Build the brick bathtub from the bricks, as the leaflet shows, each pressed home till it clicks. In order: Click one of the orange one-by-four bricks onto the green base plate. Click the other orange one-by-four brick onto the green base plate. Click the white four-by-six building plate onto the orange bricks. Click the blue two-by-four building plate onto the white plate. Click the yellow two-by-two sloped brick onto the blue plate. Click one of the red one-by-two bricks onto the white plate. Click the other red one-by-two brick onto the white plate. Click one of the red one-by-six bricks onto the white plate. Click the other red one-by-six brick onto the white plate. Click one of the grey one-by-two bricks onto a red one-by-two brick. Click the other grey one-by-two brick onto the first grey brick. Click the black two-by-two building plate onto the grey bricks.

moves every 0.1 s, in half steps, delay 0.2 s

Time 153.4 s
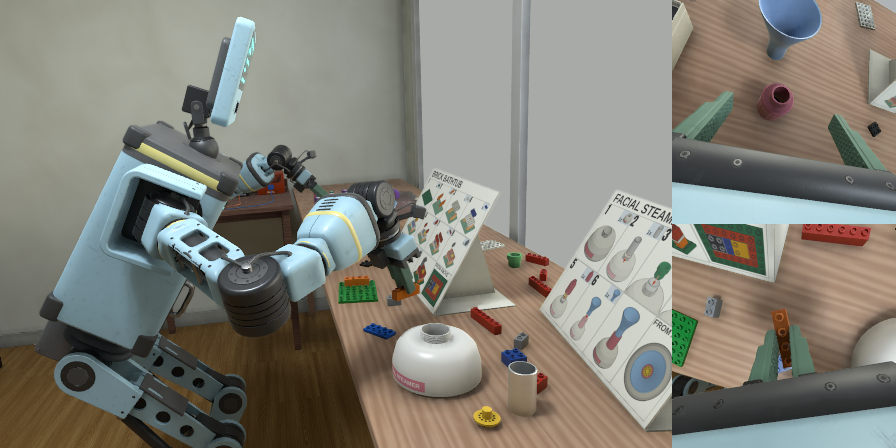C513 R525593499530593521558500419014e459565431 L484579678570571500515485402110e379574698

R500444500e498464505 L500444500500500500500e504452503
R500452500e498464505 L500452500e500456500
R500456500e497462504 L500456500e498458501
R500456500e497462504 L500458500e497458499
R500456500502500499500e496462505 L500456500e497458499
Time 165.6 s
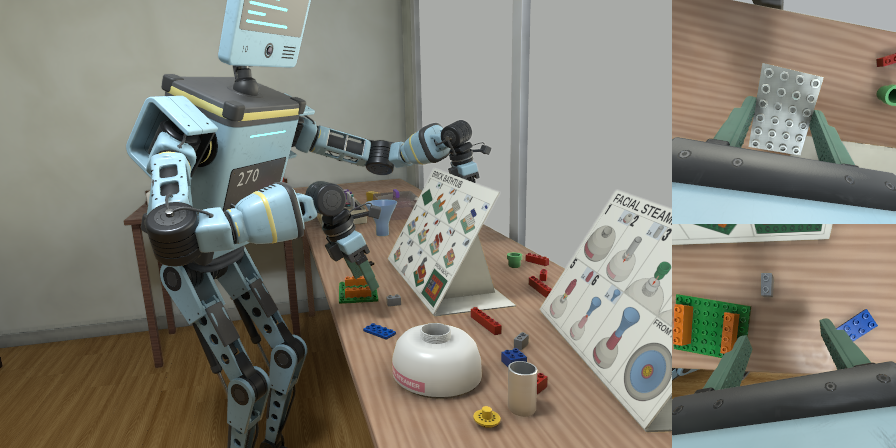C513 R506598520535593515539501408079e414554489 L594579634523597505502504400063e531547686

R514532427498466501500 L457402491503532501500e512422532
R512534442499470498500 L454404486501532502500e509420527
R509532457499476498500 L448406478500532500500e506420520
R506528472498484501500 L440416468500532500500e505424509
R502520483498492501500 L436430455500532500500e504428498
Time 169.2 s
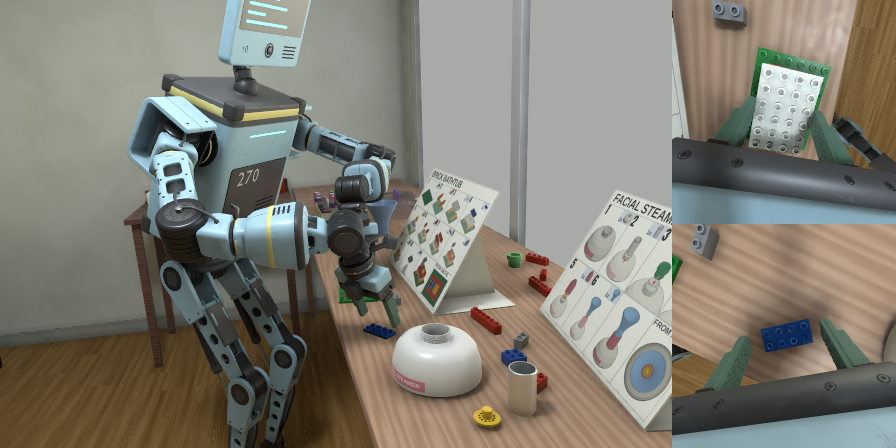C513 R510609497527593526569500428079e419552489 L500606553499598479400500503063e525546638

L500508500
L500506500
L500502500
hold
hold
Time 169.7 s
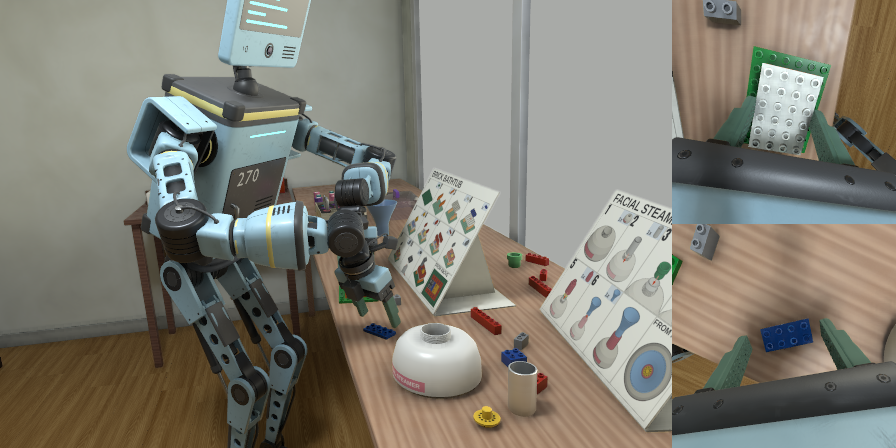C513 R510609497527593526569500428079e419552489 L500608553499598479400500504063e524547638

L500504500
L502508499501500497500
L502510499
L500514500
L500520500
L501524502
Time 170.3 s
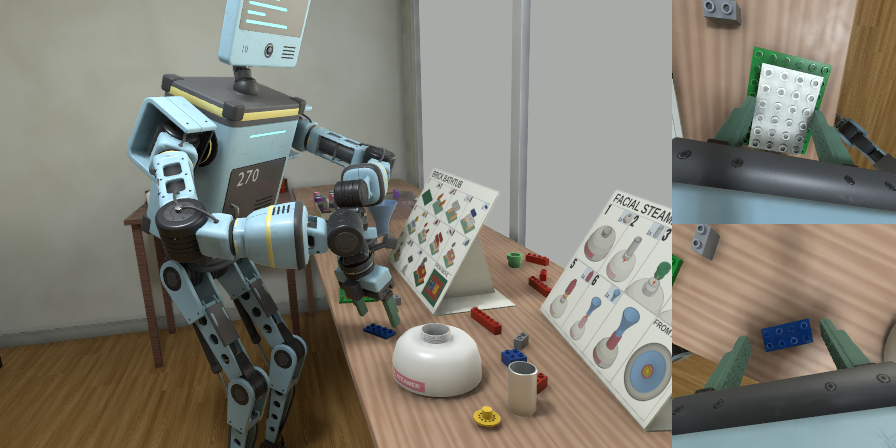C513 R510608497527593526569500428079e419552489 L500608553500598479400501505063e524547638

L501524502
L501528502
L501530502
hold
hold
R506508499500498500500 L501514502
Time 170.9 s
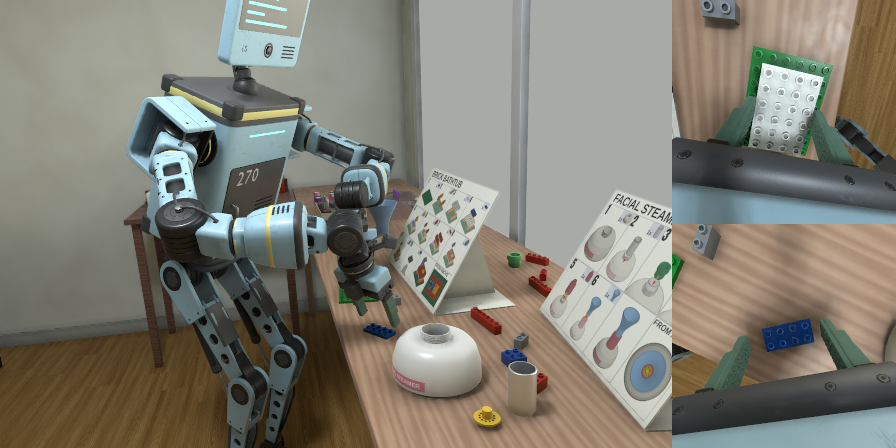C513 R510609498527593526569500428079e419552489 L499609553499598478400500505063e524547638

R509514500 L500502500503500501500
R507518501500498500500 L500500500
R503520501
R500518500
R500512500
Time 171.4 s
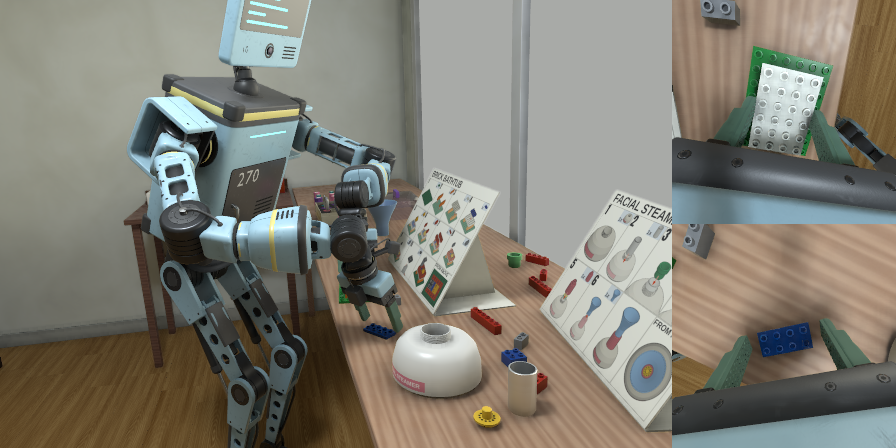C513 R511612498527593526570500429079e420553490 L500609553499598479400500505063e524547638

R500508500 L500500500
R500504500
hold
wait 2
R498500501
hold
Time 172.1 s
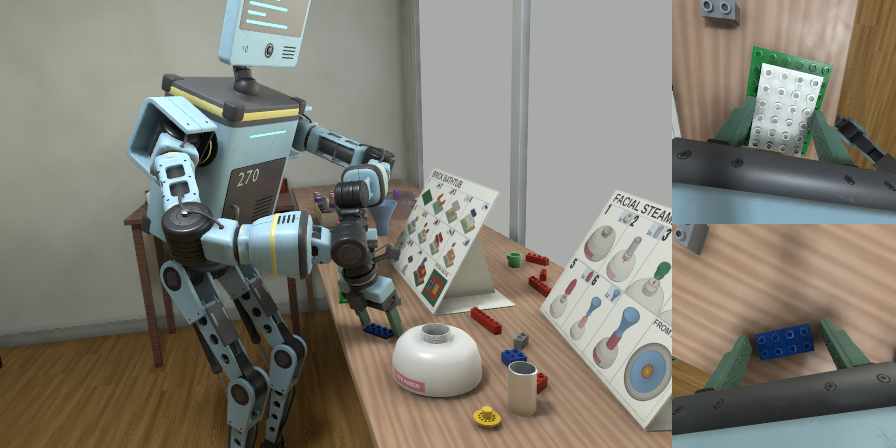C513 R511614498527593526570500428079e420554491 L500609553499598479400500505063e524547637

hold
hold
R500500500500498500460 L500500500500500500510
R500500500500498500460 L500500500500500500509
R500500500500500500460
R500500500500500500490
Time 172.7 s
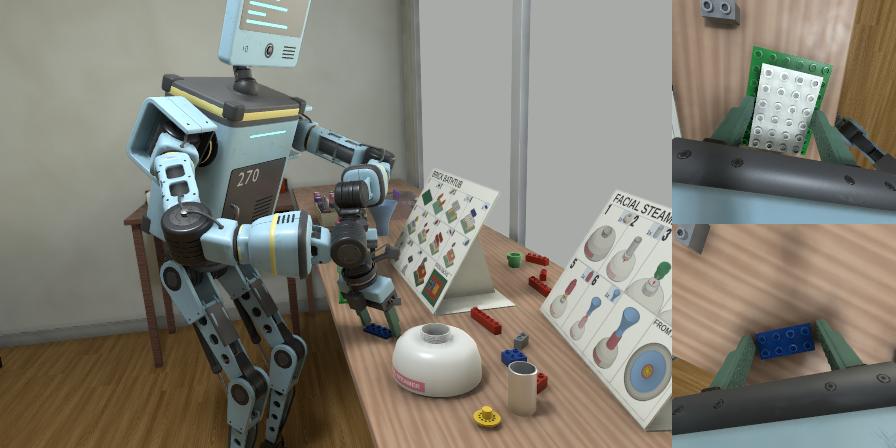C513 R511614498527593527571500429063e420554491 L499609553499598479400500505072e524547637

R499490503500500500490 L501492502
R498472510500500500490 L501476502
R497456524500508500500 L505456506497498499500
R494448544500520500500 L516444517496498500500
R490450564500530500500 L526432529494498501500
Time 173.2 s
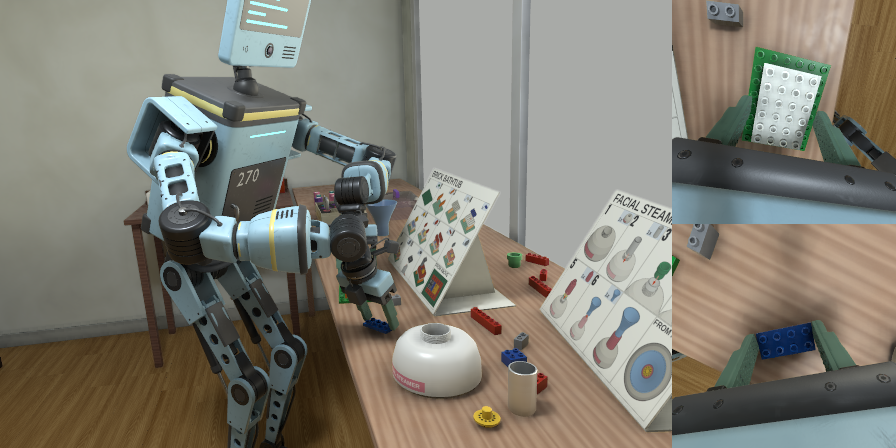C513 R511610499527593526570500428062e420553490 L500605553499598479400500504072e524546638

R488456581502534499500 L536420538492498502500
R487464588502536499500 L540416542492498502500
R485470592500536500500 L544416545491498500500
R486480593501536502500 L545416547491498500500e527454565
R488486597503536501500 L547418550493498499500
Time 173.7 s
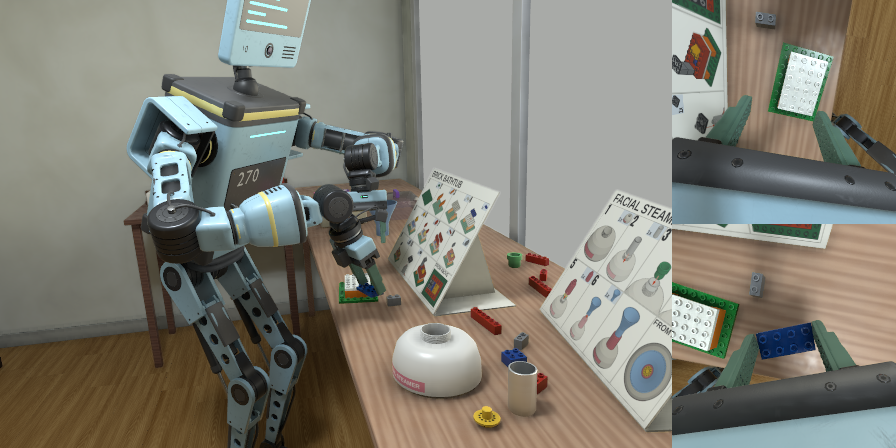C513 R508598519534593517546500411062e415552488 L509585562499596472400500502072e532538649

R488494597500536500500 L549420551493498499500
R487502595500536500500 L550424553492498502500
R488514585500534500500 L550424553492498502500
R489526569500530500500 L550424553491498500500
R492530549502522499500 L550424553493498499500
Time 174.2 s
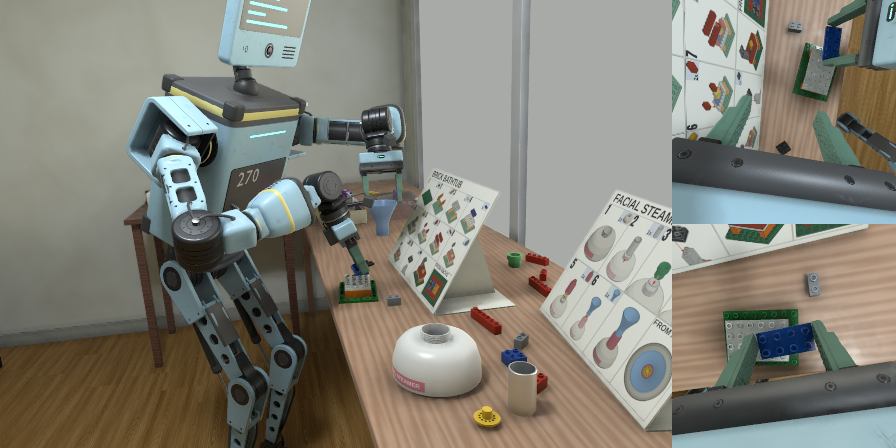C513 R504596545537593505514500401062e423559495 L522562576500593465400500500072e537527668

R496530527501512502500 L550426553493498499500
R498524510501506502500 L553424554491498500500
R499512503 L553426554491498500500
L553424554493498499500
L551426554493498499500
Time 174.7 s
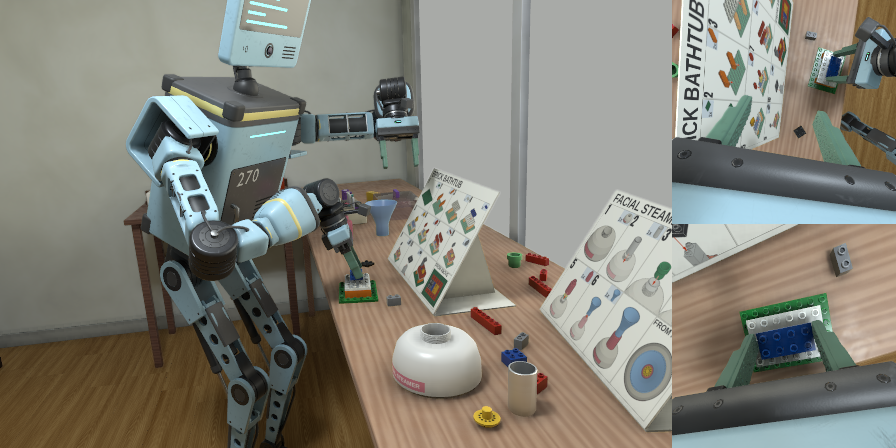C513 R502603554537593500499500400062e427567502 L536542591501590457400500498072e537519685

L549430551493498499500
L544438545494498501500
L536448535496498500500e492474520
L526464525497498499500e494480514
L515478515
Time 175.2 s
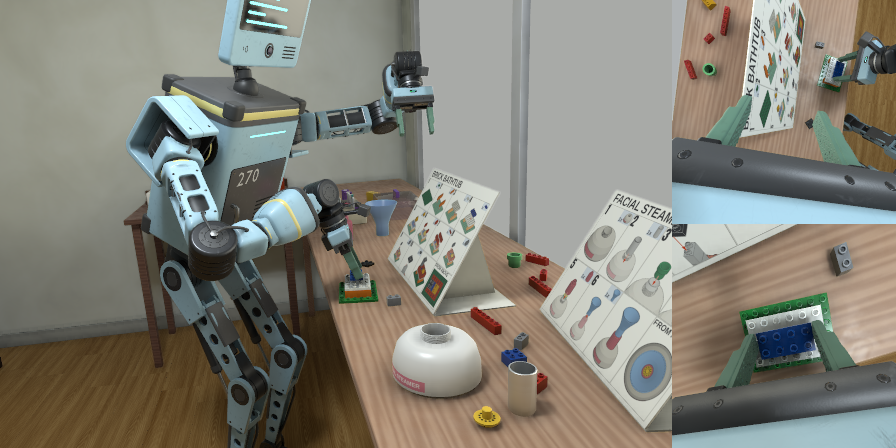C513 R502603554537593500499500400062e427567502 L551522605502587451400500496072e534512697

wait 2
L500500500
R500500500
R500502500
R502508499500502500500
R502510499
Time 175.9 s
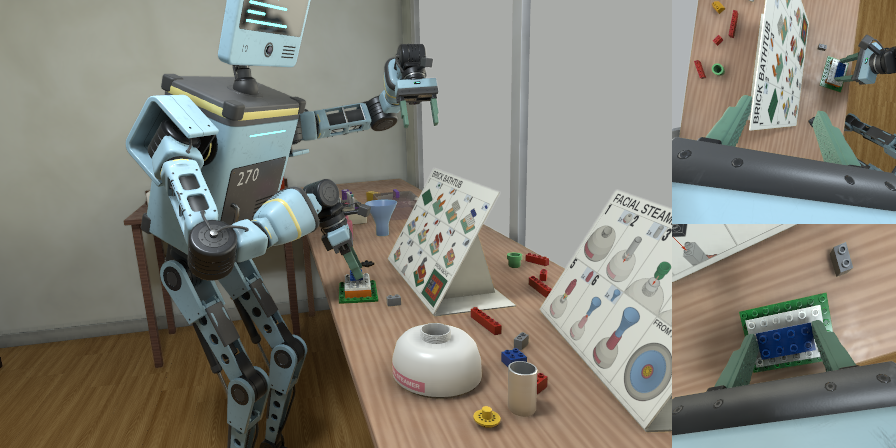C513 R502603554537593500499500400062e427567502 L553519607502587451400500495072e534510698

R500508500
R500504500
hold
hold
R501504502
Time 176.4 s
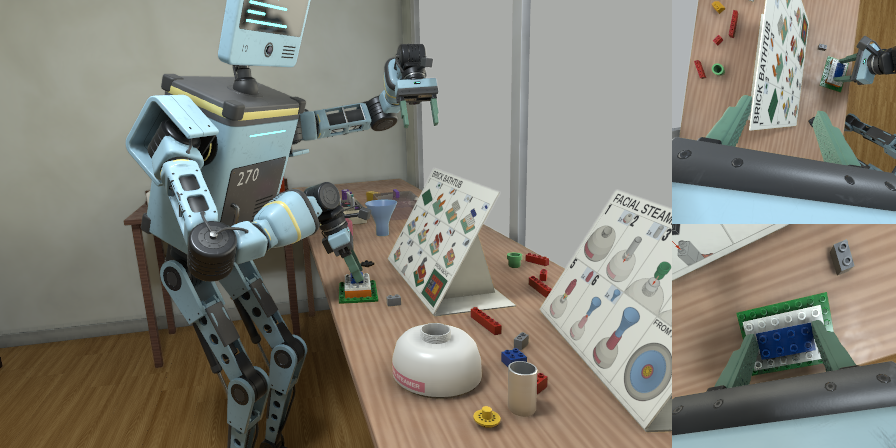C513 R503605554537593500498500400062e426567503 L553519607503587451400500495072e534510698

R501508502
R501510502
R500514500501498502500
R500520500
R499524498
R499524498
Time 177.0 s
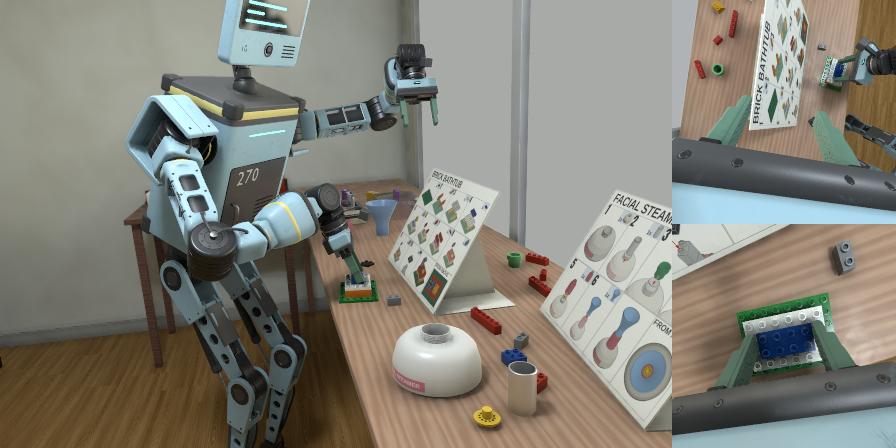C513 R503605554537593500499501400062e426568503 L552519607503587451400500495072e534510698

R497528499502500504500
R497530499502500504500
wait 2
R497516499
R498502501502500504510
R500500500502500504509
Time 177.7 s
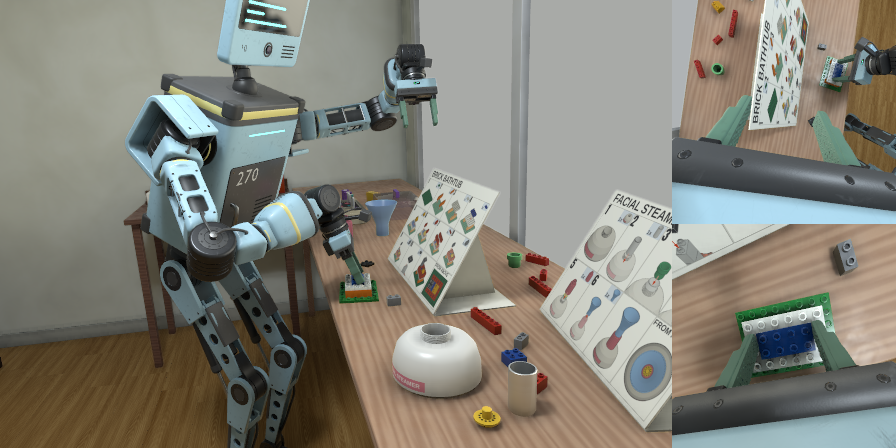C513 R503606554538593500499500400062e426568503 L552519607503587451400500495072e534510698

hold
hold
R498496501
R499482498500504500500
R496468493500508500500
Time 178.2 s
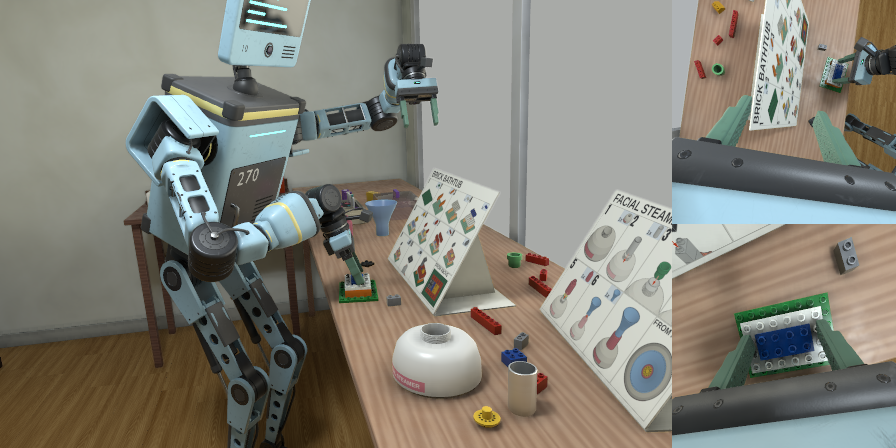C513 R503606554536593500499501400071e427568503 L552518607503587451400500495072e534510698

R489460479500516500500
R481458463500526500476e493482479
R476458449500532500500
R470460439500536500500
R467466434500538500500
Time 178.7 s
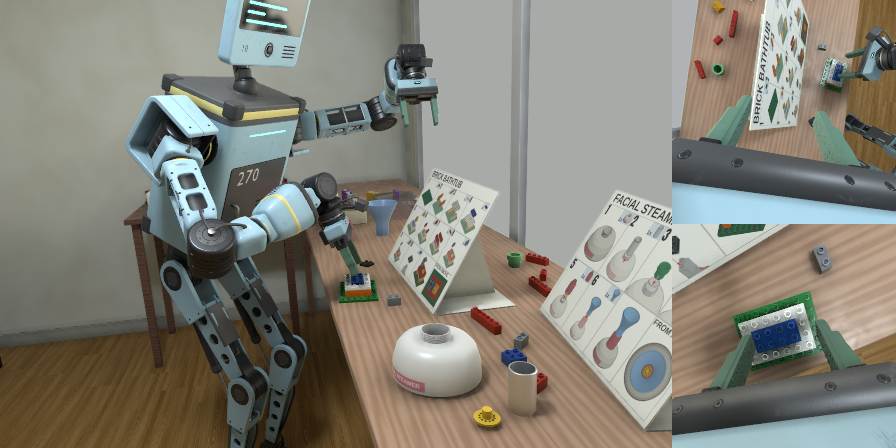C513 R501597550536593496487501401063e426565501 L553519607503587451400500495072e534510698

R465474433500538500500e465472468
R464478431500538500500e463462463
R466482430500538500500e459468469
R465488428500538500500
R465496428500536500500
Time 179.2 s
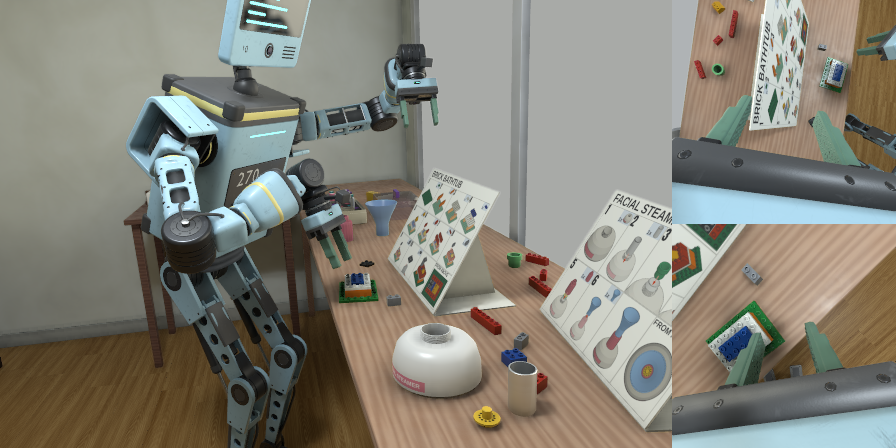C513 R492589532533593484453501412047e417558492 L553519607503587451400500495072e534511698

R467502434500534500500
R473504444498530501500
R479506459498522501500
R485506472500514500500
R492504484500508500500
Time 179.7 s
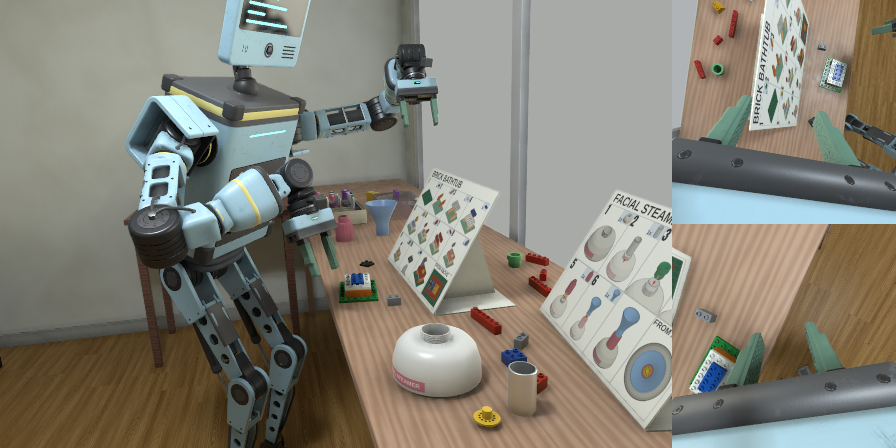C513 R483587514526593474427501432047e406554487 L552519607502587451400500495072e534510698

hold
hold
hold
hold
B500498502
B501496505
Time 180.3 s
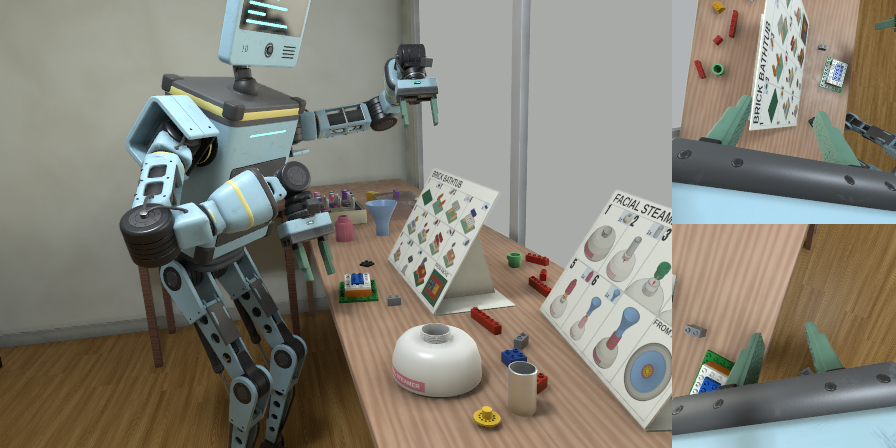C513 R481588510524593472422501437047e403553487 L553519607503587451400500495072e534510698

B501494507
R502500499 B502491509
B502489511
B502488513
B503486515
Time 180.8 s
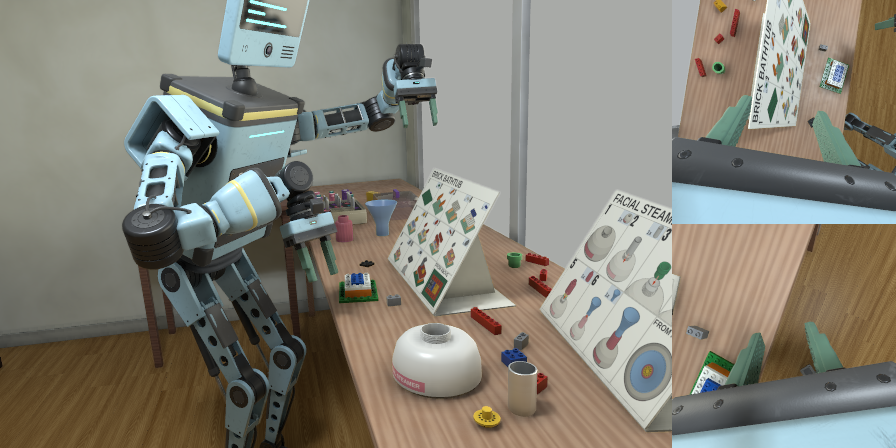C513 R483588508524593472424501435047e405553484 L552519607504587451400500493072e532510698

L500500500 B504483517
B504481519
B504480521
B504478523
B505477525
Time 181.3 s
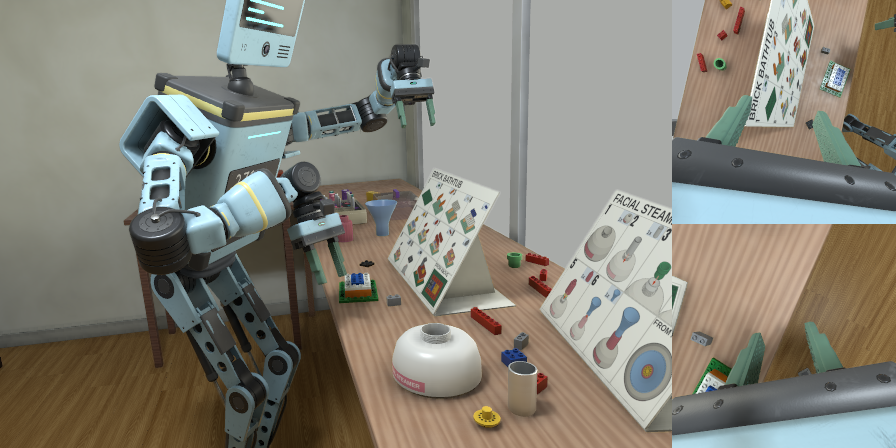C513 R488588504526593474428501430047e411553475 L551519607507587451401500486072e525510697

B506475527
B506473529
B506471531
B506470532
B507469533
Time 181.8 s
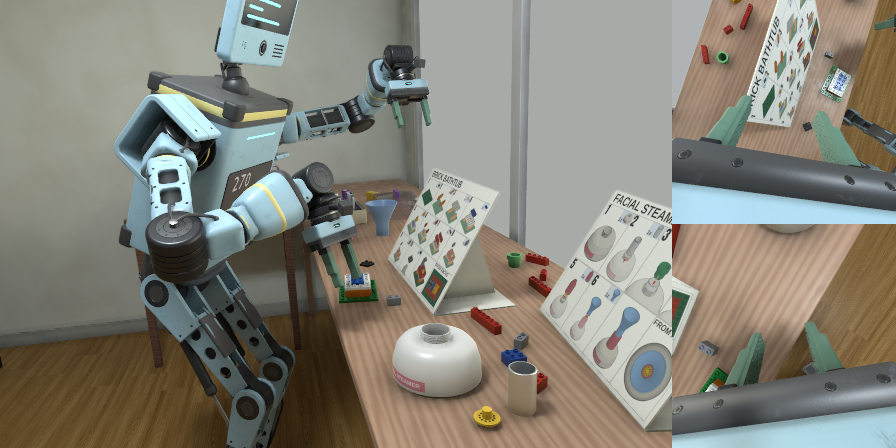C513 R496588499528593477436500423047e423553463 L548519608512587452403500476072e514510694

B507468534
B507467536
B508465537
B508464538
B508463539
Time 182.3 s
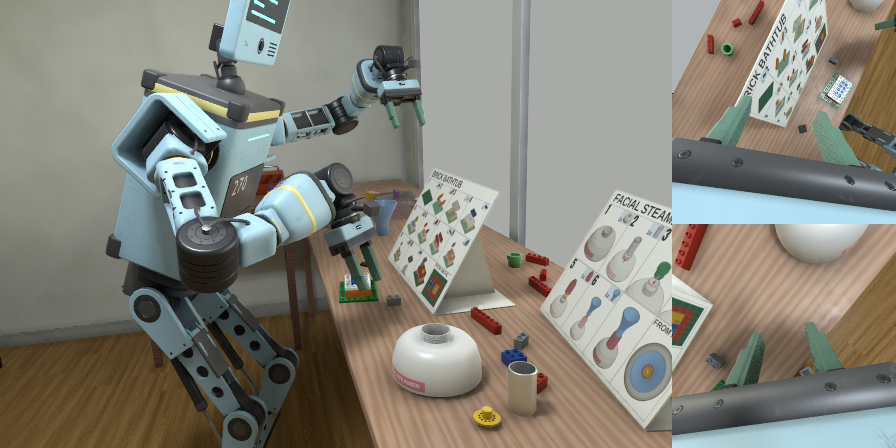C513 R508588493531593481446500416047e439553448 L545519608518587454407500464072e499510689

B509463540
B509462541
B508462541
B508461541
B509460542
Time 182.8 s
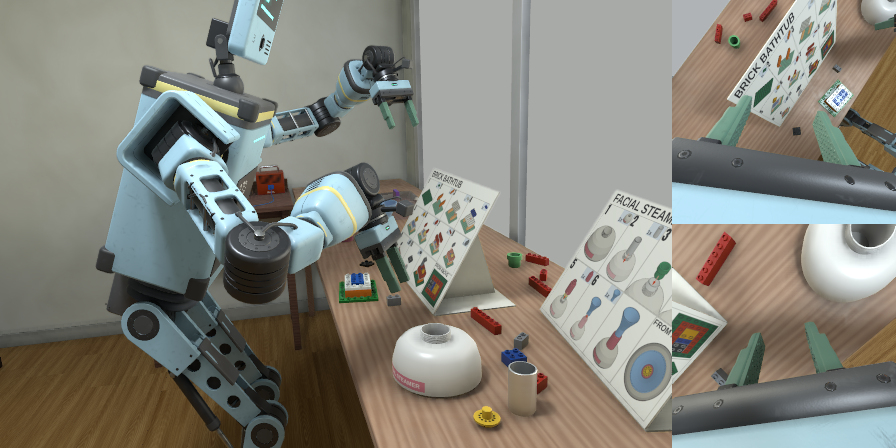C513 R522588488534593486460501408047e461553433 L541519607525587457413500450072e484510681

B510460543
B509460542
B509460542
B509460543
B509461542
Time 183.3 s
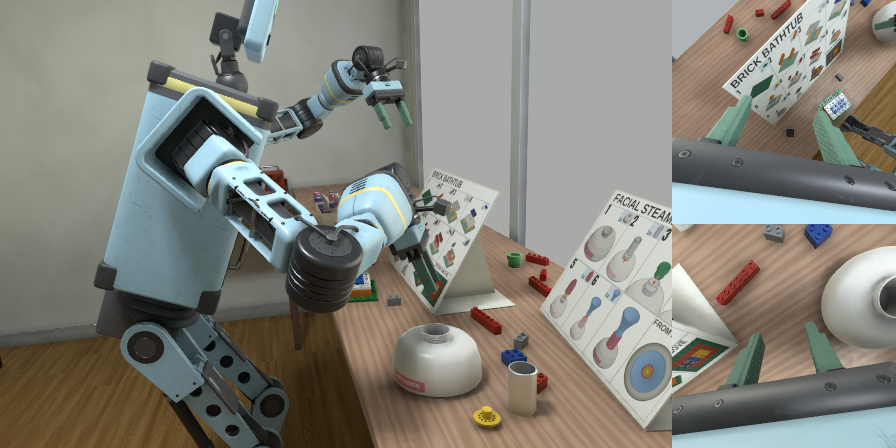C513 R538588486536593491475500403047e486553422 L537519606531587462423500437072e469510670

B509461541
B509461541
B508462541
B508463540
L498500501499500498500 B508464539
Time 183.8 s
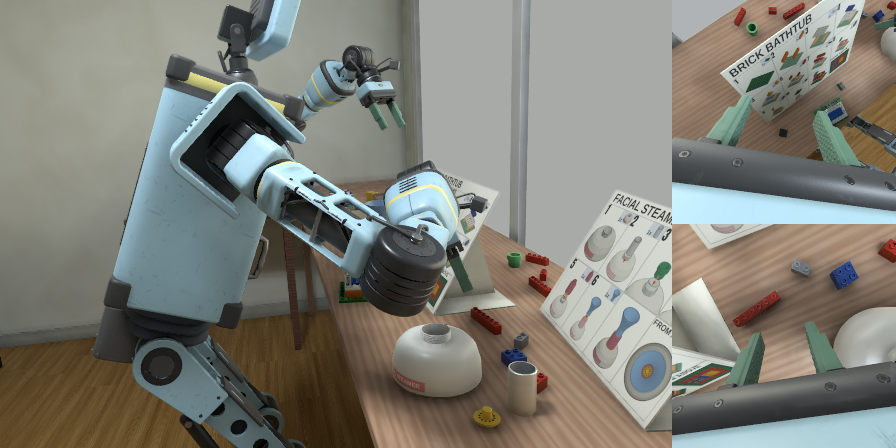C513 R555588486537593498493501400047e518553413 L533519604538587468435500424072e454510653

B508465538
B508465537
B508466536
B507467535
B507468534
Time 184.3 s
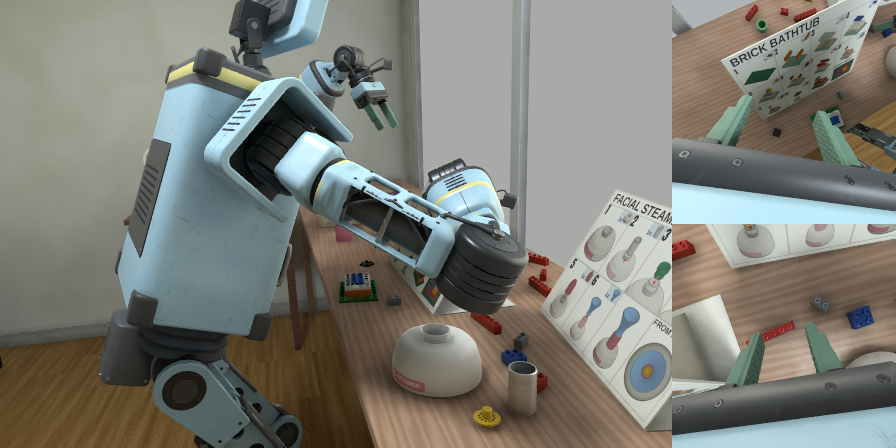C513 R569588488537593503507501400047e543553411 L530519602543586474447500415072e444511640

B507470532
R500500500 L501500502 B506471530
B506473529
B505474527
B505476526
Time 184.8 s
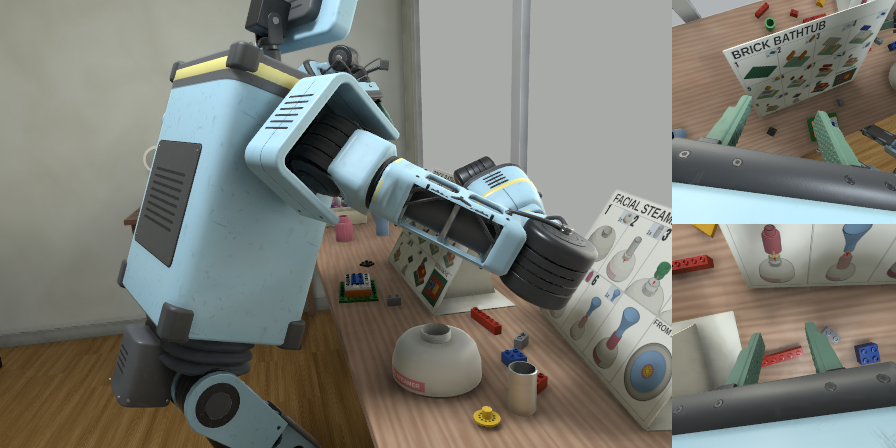C513 R579588491536593507518500402047e560553412 L528519601545586478456500410072e439511629

B505478524
B504480522
B504481519
B503483517
B503485516
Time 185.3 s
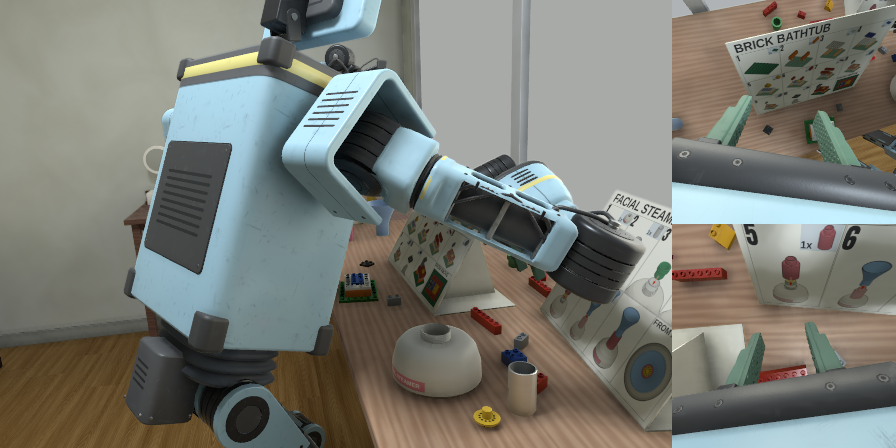C513 R588588495535593510527501404047e577553414 L527519599547586483465500406072e435511619

B503487514
B502490511
B501492509
B501493507
B501495505
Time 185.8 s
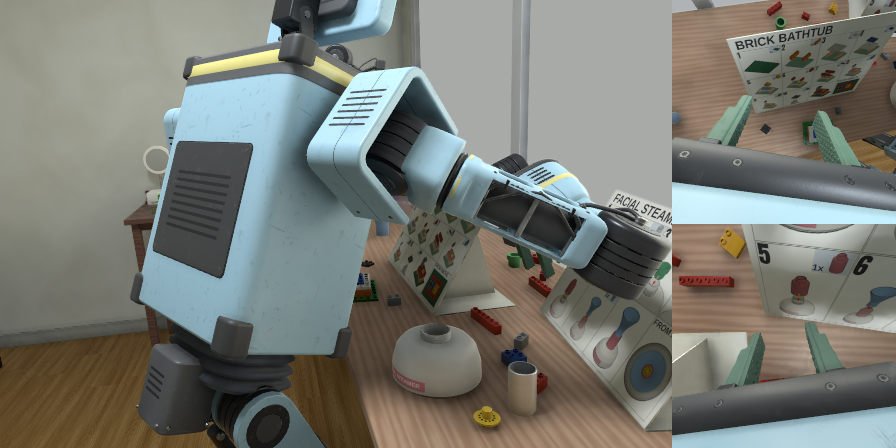C513 R592588497535593512532501405047e587553416 L526519598548587485470500405072e434511612

hold
hold
hold
hold
hold
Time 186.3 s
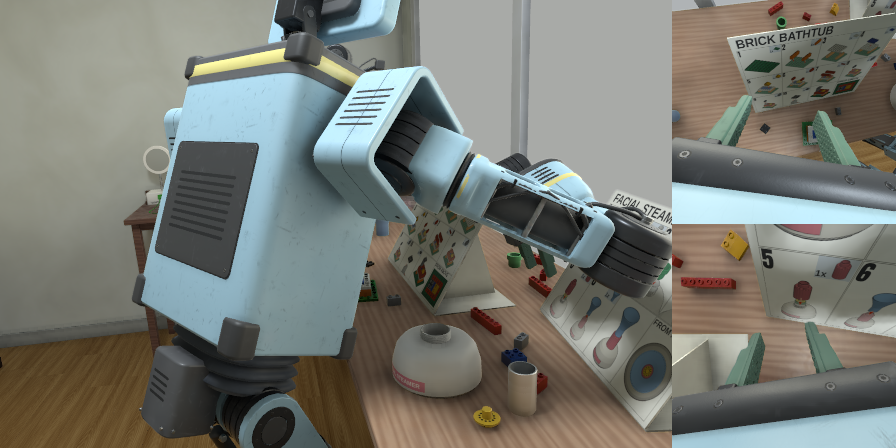C513 R593588498535593513533501406047e589553416 L526519598548586486471500404072e433511611

hold
hold
hold
R518490509501508502500
R536480522503516505500
R549470542504522507500
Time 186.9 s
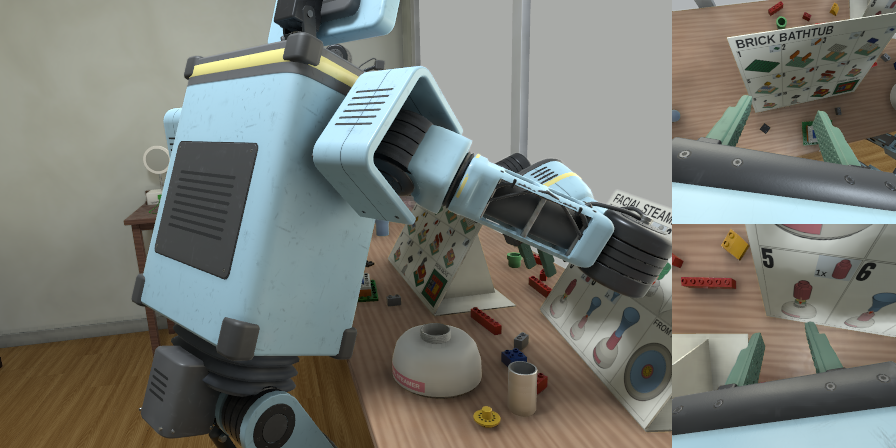C513 R593588498535593513533501406047e589553416 L526519598548586486471500404072e433511611

R554464560505530509500e523476569
R552464579505534506500e529454586
R546472589504536503500e523450596
R545492585503536501500e507470596
R547514572502534499500e495492586
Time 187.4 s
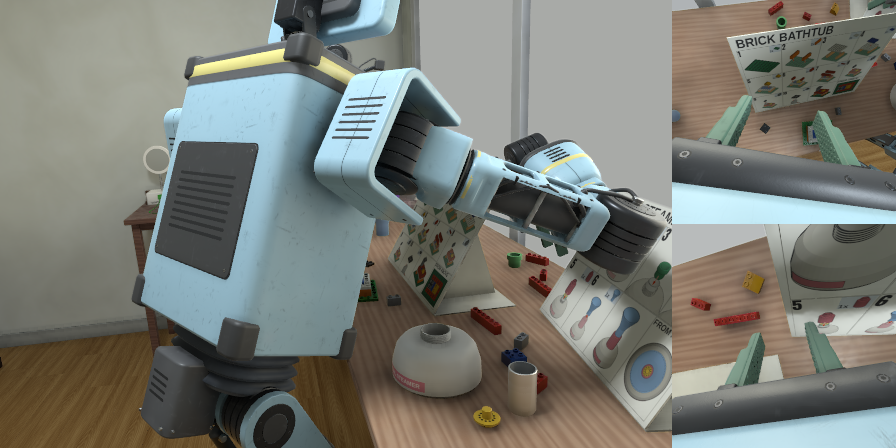C513 R607580513531595507507506400047e595545437 L526519598548587486471500404072e433511611

R551544554499534498500
R554566535498536496500
R550578514495538496500
R544582497494536497500
R534576487493532495500
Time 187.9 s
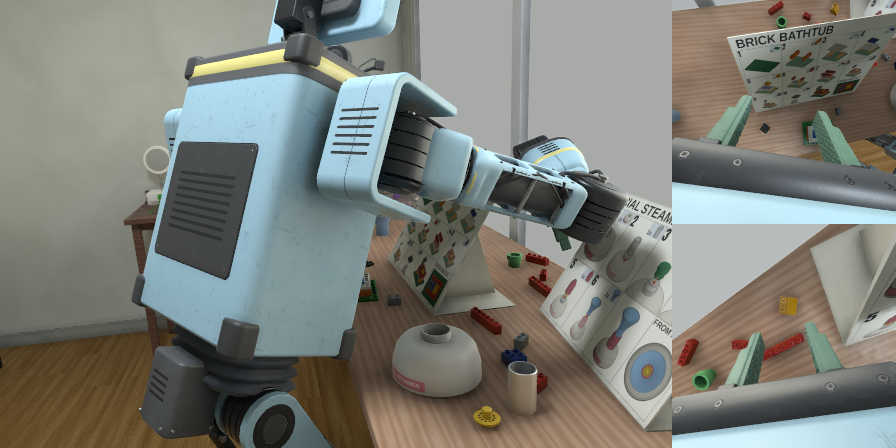C513 R619587528532595497476505403047e592546454 L526519598548587486471500404072e433511611

R523564479493526495500
R512546480496518497500
R508532485497512499500
R503518492
hold
